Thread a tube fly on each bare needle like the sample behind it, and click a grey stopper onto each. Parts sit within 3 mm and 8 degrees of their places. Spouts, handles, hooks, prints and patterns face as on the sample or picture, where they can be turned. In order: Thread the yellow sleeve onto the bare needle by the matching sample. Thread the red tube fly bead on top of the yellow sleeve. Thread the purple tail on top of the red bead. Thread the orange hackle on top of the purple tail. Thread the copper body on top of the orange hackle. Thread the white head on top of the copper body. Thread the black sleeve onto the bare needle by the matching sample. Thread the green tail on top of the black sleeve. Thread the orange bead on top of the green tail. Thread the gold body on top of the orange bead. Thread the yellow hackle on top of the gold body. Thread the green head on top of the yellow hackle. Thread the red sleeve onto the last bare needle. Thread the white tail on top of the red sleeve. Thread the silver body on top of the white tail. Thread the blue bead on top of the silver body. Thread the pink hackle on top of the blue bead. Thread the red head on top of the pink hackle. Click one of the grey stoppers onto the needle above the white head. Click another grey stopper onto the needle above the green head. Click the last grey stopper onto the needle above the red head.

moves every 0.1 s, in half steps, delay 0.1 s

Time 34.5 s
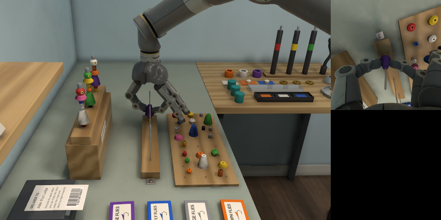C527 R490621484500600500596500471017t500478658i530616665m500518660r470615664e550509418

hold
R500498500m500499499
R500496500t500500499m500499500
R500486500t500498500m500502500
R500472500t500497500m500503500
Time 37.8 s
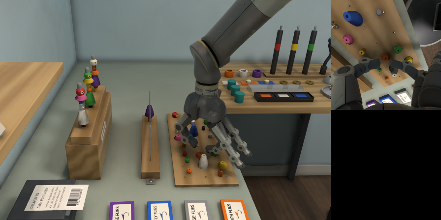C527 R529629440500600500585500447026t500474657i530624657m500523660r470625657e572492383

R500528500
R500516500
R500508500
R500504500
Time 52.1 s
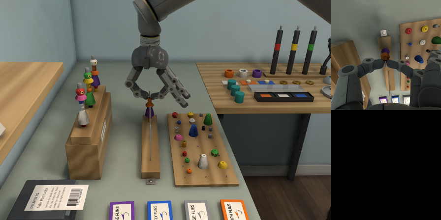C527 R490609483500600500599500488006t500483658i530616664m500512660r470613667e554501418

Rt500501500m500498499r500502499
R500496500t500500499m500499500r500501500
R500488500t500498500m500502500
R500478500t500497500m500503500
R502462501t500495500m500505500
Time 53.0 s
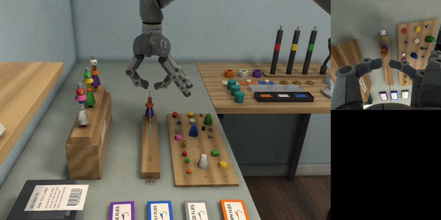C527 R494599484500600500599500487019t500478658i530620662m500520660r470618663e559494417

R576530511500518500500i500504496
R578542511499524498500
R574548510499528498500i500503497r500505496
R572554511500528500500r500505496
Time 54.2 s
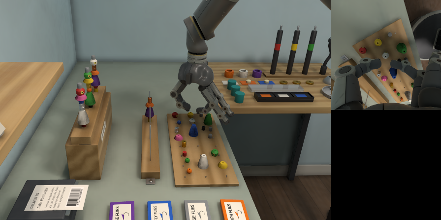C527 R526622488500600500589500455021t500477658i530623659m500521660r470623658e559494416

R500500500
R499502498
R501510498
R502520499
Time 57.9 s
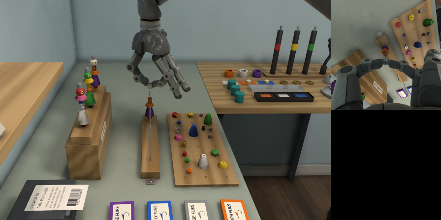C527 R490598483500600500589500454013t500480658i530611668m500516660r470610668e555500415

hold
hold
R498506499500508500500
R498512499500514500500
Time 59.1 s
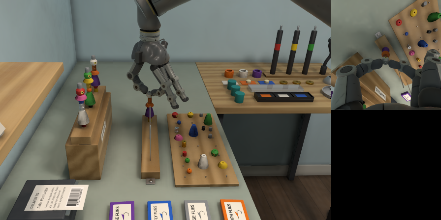C527 R489606483500600500586500448013t500480658i530611668m500517660r470610668e553504414

hold
hold
Rt500501500i500503498m500499500
Rt500499500i500501500m500499500
Rt500498500m500502500
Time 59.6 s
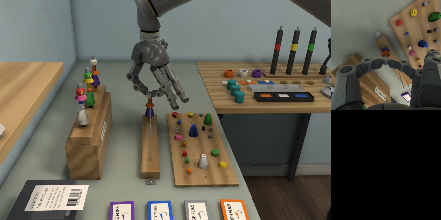C527 R489606483500600500586500448013t500480658i530612667m500517660r470610668e553504414

Rt500497500m500503500
Rm500504500r500501499
Ri500507495r500507495
Ri500510493m500502500r500510493
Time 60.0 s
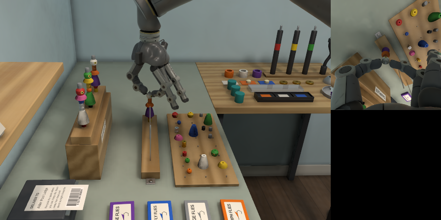C527 R489606483500600500586500448019t500477658i530615665m500520660r470613665e553504414

Ri500510492r500510493
R500494500i500507494r500508494
R500482500r500505496
R506476500i500503497
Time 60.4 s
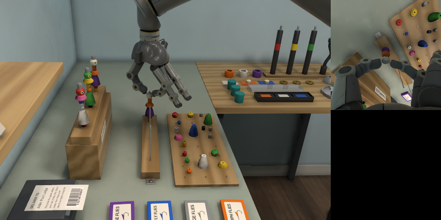C527 R489604483500600500586500448020t500477658i530623659m500521660r470623659e553503414

R518478499i500502498r500502498
R536490496500504500500
R559506494500510500500i500503497
R574520491500518500500
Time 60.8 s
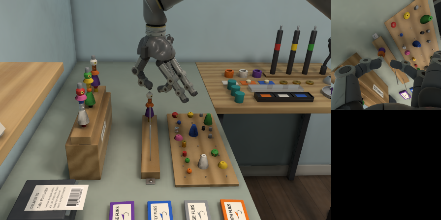C527 R500603482499600500582501443020t500477658i530622659m500521660r470624657e557498411

R582530489500526500500
R585534490499534498500i500504496
R581536491499538498500
R577538492499536498500
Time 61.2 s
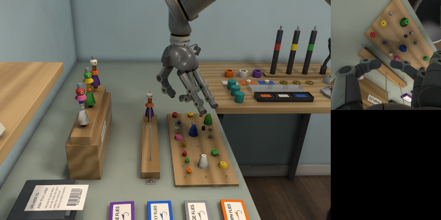C527 R518610480499600500565500424020t500477658i530622659m500521660r470625657e561494404

R578542490499534498500
R571544492499530498500
R559542494500522500500
R541534497500512500500i500503497
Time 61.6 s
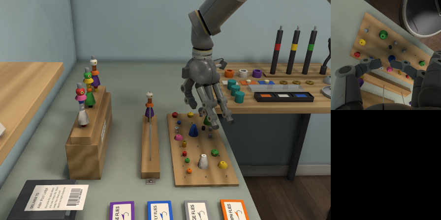C527 R532620478499600500548500412020t500477658i530622659m500521660r470625657e561496401

R522524498499504498500
R510514499i500504496
R504506499
hold
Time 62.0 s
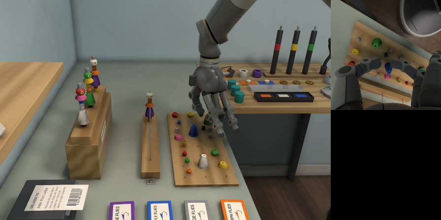C527 R535622478500600500548500412020t500477658i530621660m500521660r470625657e560497401

hold
hold
R498510501
R500520500
R500528500
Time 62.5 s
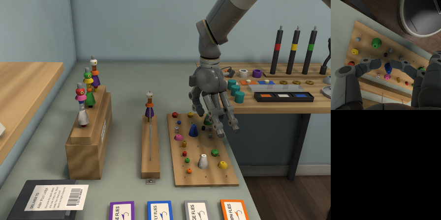C527 R534624478500600500547500412020t500477658i530621660m500521660r470625657e559498402

R500532500
R500528500
R500524500
R500516500
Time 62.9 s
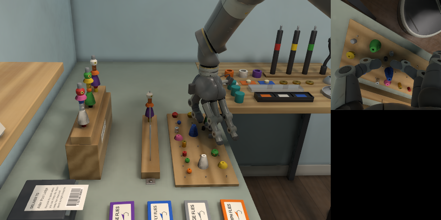C527 R534630478500600500548500412020t500477658i530621660m500521660r470625657e556502403

R500506500
R500502500
hold
hold
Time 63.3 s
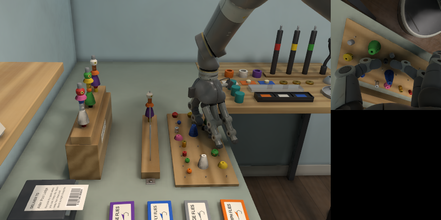C527 R534632478500600500548500412020t500477658i530621660m500521660r470625657e555503403

hold
Rt500505500i500503497m500495500
R502498499
Rm500495500
Rt500504500m500495500
Rm500495500
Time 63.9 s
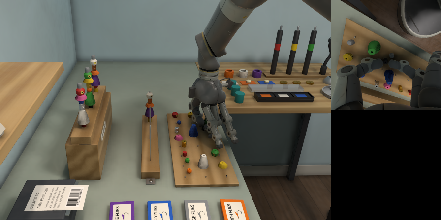C527 R534632478500600500548500412011t500482658i530620661m500515660r470625657e556502403

Rt500503500m500495500
Rt500504500m500495500
Rt500499500m500498500
Rt500501499i500503497m500497498r500498502
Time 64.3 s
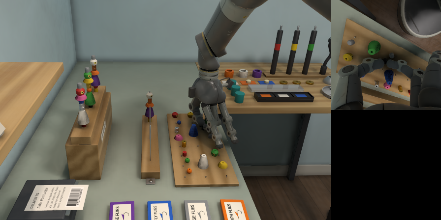C527 R534632478500600500548500412005t500484658i530620661m500512661r470625657e556502403

Ri500500499r500494505
R500498500t500502499i500499501m500497499r500493506
R500492500i500499501m500497499r500492506
R495478497r500492506
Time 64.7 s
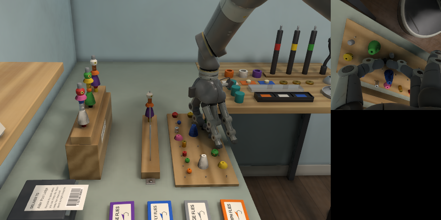C527 R534631478500600500548500412005t500483658i530617664m500511660r470619661e556502403

R485462492i500499500r500493505
R470450484500496500500
R449442475500490500500
R435438469500482500500i500495503r500498501
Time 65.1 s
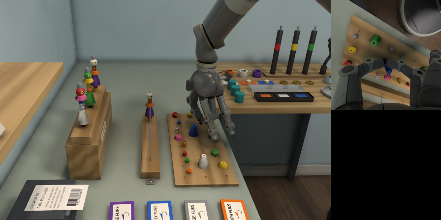C527 R528620474500600500551500414004t500483658i530616664m500511660r470612667e560497398

R429442464500476500500
R427446463500472500500
R427450463500472500500
R427452463500472500500
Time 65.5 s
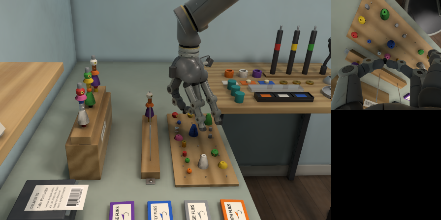C527 R514609467500600500565500424004t500483658i530612667m500511660r470610668e564494395

R424454461500472500500
R427460465500478500500
R437468468500484500500
R452480476498490501500
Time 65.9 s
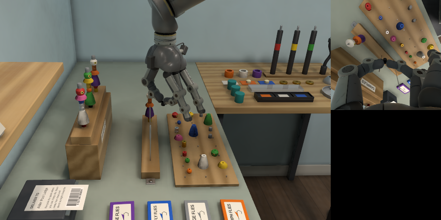C527 R497600459500600501578500438004t500483658i530611667m500511660r470610668e563495395

R468492484
R483500492
hold
hold
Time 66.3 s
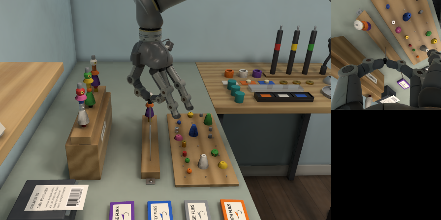C527 R491598456501600500580500440004t500483658i530611667m500511660r470610668e562497395

hold
hold
R501504498
R501510498
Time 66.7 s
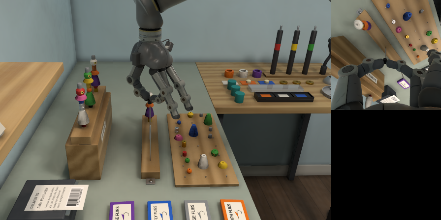C527 R491598456500600500580500440004t500483658i530611667m500511660r470610668e562496395

R501514498
R502516499
R500520500
R500526500
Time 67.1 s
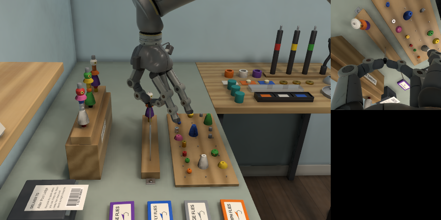C527 R491602456500600500580500440004t500483658i530611667m500511660r470610668e561498395

R500542500
R500558500
R501568502
R500570500
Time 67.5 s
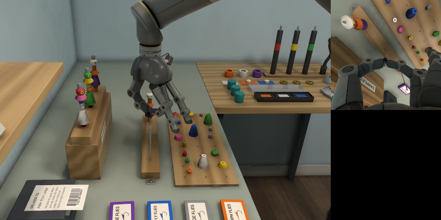C527 R491612456500600500580499440004t500483658i530611667m500511660r470610668e557504395

R500564500
R500556500
R500538500
R502520499
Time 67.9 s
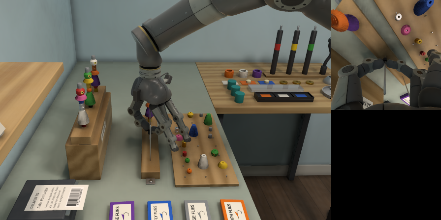C527 R491626456501600500580499440004t500483658i530611667m500511660r470610668e553510395

R502508499
hold
hold
hold
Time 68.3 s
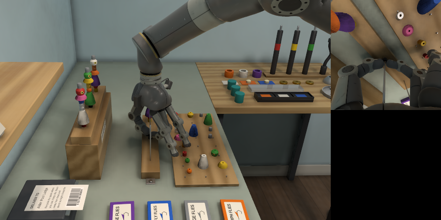C527 R492627456500600500580500440004t500483658i530611667m500511660r470610668e553511395

R500498500t500501499m500499499
R500496500t500500499m500499500
R500484500t500498500m500502500
R500468500t500497500m500503500
R500444500t500495500i500502499m500507500r500502499
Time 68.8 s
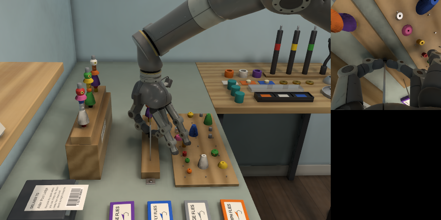C527 R492624456500600500580500440007t500482658i530611667m500512660r470610668e554509395

R503428503t500492500i500507495m500511500r500508495
R513432511t500494500i500510493r500510493
R528450519500498500500i500510493r500510492
R552472537500492500500i500507494r500507494
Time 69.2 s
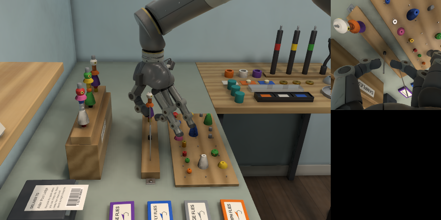C527 R496609459499600500581500441024t500475658i530622659m500522660r470620660e560500395

R573490552500484500500r500505496
R584502559499476498500i500502498
R584510559499470498500i500505496r500501499
R583518557500466500500i500505496
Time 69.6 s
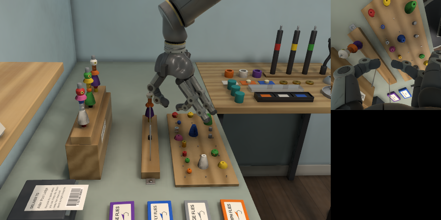C527 R512610470500600500590500456025t500475658i530621660m500523660r470625657e564490403

R582520555502466499500i500504496
R581524556501468498500r500503497
R578528555499470498500
R568532549500476500500i500504496
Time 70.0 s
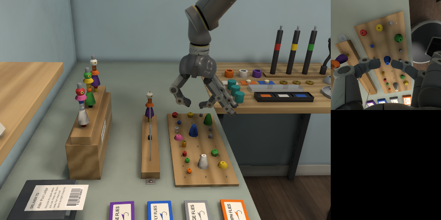C527 R532616484500600500598500482025t500475658i530621660m500523660r470622660e567485414

R558530542500484500500i500503497
R538526524502492499500
R520520513r500504496
R507510504
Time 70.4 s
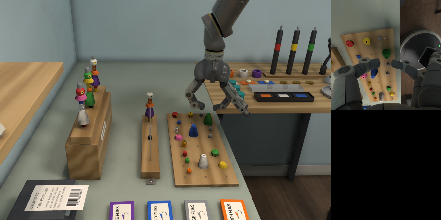C527 R539621489499600500599501488025t500475658i530620661m500523660r470622660e567484421

R502502501499500498500i500503497
Rr500503497
hold
R498502501i500503497
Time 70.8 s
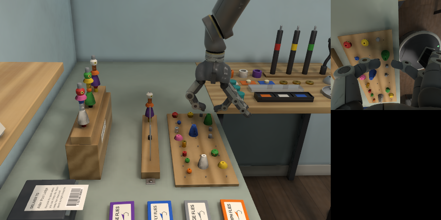C527 R540621489500600500599500488025t500475658i530619662m500523660r470621660e566485422

R498510501
R500520500i500503497r500503497
R500528500i500507494
R500530500i500507494
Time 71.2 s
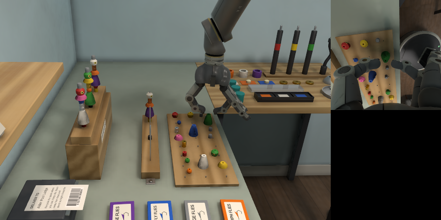C527 R539626489500600500599500488025t500475658i530620662m500523660r470620661e564487423

R500528500r500503497
R500522500
R500514500r500503497
R500508500r500503497
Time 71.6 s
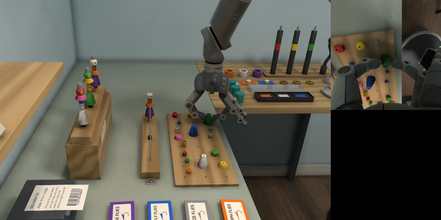C527 R539631489500600500599500488025t500475658i530624657m500523660r470619662e562490424

Rr500503497
Rr500503497
Rr500503497
hold
Rt500504500m500496500r500508493
Rt500505500m500495500r500509492
